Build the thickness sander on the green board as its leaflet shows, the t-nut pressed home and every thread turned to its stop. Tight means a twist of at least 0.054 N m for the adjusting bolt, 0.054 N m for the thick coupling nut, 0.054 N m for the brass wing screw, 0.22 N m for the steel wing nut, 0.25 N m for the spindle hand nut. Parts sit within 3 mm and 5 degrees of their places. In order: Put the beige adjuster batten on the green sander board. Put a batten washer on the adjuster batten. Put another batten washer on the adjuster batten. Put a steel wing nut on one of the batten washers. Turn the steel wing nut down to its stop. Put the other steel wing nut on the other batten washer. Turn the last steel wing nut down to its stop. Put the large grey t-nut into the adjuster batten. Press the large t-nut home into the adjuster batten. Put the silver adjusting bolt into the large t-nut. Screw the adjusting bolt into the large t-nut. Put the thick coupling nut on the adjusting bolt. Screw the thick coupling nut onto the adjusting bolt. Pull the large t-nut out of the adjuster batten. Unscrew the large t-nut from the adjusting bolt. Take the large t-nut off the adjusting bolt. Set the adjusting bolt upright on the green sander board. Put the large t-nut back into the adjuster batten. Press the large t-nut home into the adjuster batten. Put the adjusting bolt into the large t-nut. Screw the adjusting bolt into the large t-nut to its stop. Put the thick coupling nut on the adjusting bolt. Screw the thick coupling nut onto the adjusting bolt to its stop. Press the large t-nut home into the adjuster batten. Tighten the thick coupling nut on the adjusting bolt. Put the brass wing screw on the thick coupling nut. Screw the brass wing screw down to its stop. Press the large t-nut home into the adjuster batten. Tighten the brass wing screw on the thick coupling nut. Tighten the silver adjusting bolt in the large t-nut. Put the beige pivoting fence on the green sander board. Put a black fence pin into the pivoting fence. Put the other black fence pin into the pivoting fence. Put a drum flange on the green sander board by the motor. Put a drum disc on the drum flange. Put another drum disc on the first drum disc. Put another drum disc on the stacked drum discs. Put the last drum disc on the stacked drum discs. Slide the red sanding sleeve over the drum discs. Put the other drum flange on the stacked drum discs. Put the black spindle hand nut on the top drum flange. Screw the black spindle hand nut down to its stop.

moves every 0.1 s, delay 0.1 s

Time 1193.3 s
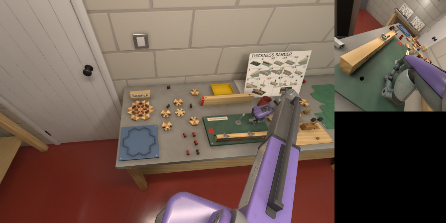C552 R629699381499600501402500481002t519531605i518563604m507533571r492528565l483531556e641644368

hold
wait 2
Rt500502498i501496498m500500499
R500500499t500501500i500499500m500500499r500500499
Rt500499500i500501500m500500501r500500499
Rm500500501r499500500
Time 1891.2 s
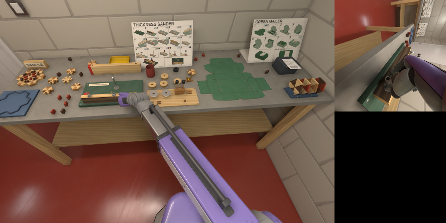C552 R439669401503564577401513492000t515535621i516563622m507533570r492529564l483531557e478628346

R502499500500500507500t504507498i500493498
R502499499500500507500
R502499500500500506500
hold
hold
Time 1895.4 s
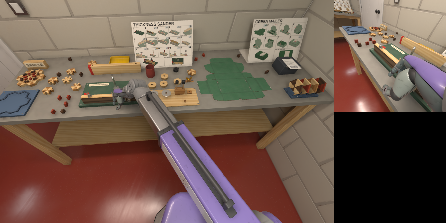C552 R424662386459587472449504586011t515526622i515569623m506536587r492531578l482532570e474618355

R490492501465527511500
R491492502465527510500
R492492503465527508500
R492492504465526507500
R492492505464527506500
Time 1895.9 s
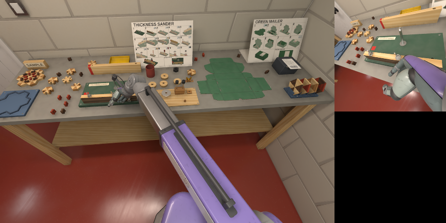C552 R417657386428553455486552584011t515526622i515569623m506536587r492531578l482532570e473618362

R494494506464527505500
R495495507463527504500
R496496507463526503500
R496496506463526501500
R497497506463526500500
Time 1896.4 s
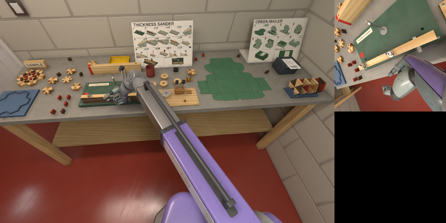C552 R413654390407521471510593537011t515526622i515569623m506536587r492531578l482532570e471618369

R499499506463525498500
R500500505462525497500
R501501504463525496500
R502501503463524495500
R503502502462524494500
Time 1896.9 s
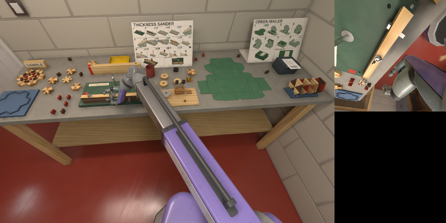C552 R413654394401517503515593467011t515526622i515569623m506536587r492531578l482532570e470618375

R503503501465521493500
R502505499471517493500
R501505498480511495500
hold
hold
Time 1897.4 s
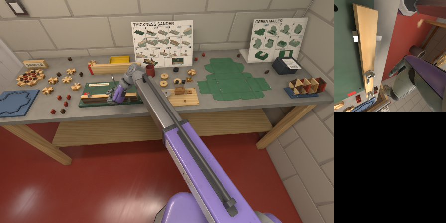C552 R413657395408532520506565424011t515526622i515569623m506536587r492531578l482532570e469619381

hold
R500499499500500500500
hold
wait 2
R501494500t500498500i500502500
R503488501501500500500
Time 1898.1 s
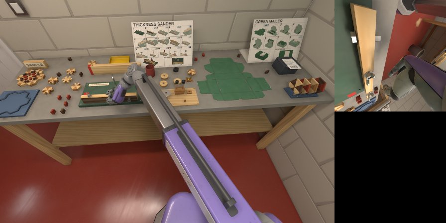C552 R413657395408533520506564424011t515526622i515569623m506536587r492531578l482532570e468619381

R511480509506499502500
R521475518513497505500
R533473527524492509500
R541474532534488511500
R547479533539486509500
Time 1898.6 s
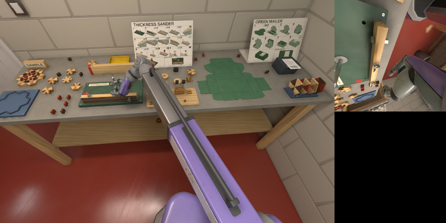C552 R423646403404520519505581441014t514524622i515571623m506536587r492531578l482532570e477612383

R550483532539486507500
R552486531537487504500
R553489531536488502500
R554492530535489500500
R555494528534489499500
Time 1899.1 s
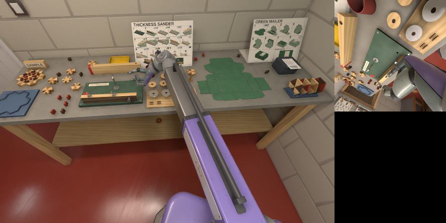C552 R448638419400504502504600504014t514524622i515571623m506536587r492531578l482532570e501609388

R555497527533490497500
R556500527533490495500
R555503526531491493500
R556505525530491491500
R556507523529491490500
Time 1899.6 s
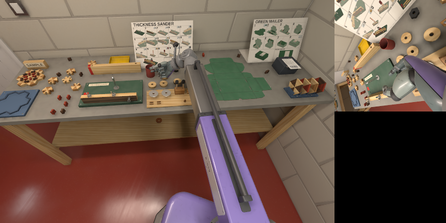C552 R476639433402515489506582558014t514524622i515571623m506536587r492531578l482532570e525611393

R555509522528491489500
R555512521527491488500
R554514520525491487500
R553515520524491486500
R553517519524490485500
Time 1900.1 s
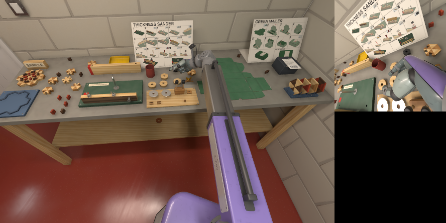C552 R504646444410541486507545589014t514524622i515571623m506536587r492531578l482532570e546615399

R552520517523490484500
R551523516522490483500
R549525514521490482500
R547528513520490482500
R536531510513493487500
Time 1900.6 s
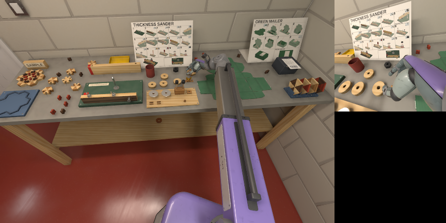C552 R530659453428569493497507600014t514524622i515571623m506536587r492531578l482532570e565622403

R525530507506496492500
R512519503
hold
hold
hold
hold
